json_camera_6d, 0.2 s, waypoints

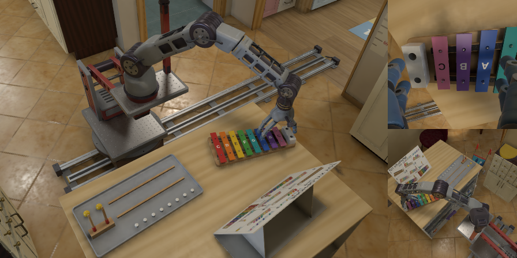R 359 8 1499, -1 66 75, -97 17 -17, 126, tips 18 -74 146, 18 74 147, -18 74 146, -18 -74 146. Base. Camera 1204, 2 -66 -75
{"arm": {"position": [0.359, 0.008, 1.499], "rotation": [0.238, 0.727, -0.644, -0.971, 0.171, -0.165], "gripper": 0.126, "thumb": [0.018, -0.074, 0.146], "index": [0.018, 0.074, 0.147], "middle": [-0.018, 0.074, 0.146], "ring": [-0.018, -0.074, 0.146]}, "base": [0.000, 0.000, 0.000]}

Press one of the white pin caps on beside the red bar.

{"arm": {"position": [0.329, 0.022, 1.485], "rotation": [0.238, 0.727, -0.644, -0.971, 0.171, -0.165], "gripper": 0.106, "thumb": [0.018, -0.058, 0.147], "index": [0.018, 0.061, 0.147], "middle": [-0.018, 0.061, 0.147], "ring": [-0.018, -0.061, 0.147]}, "base": [0.000, -0.001, 0.000]}
